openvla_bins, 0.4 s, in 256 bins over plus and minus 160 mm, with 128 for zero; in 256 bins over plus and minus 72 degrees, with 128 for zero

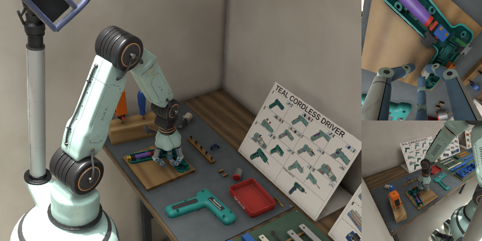R -40 146 1859, 4 76 65, 87 -35 35, 22, tips 0 -24 146, 15 8 147, -14 8 147. Base. Camera 1263, 0 -80 -59

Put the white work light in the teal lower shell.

128 130 129 128 128 128 13 128 128 128 128 128 128 128 128 128 128 128 128
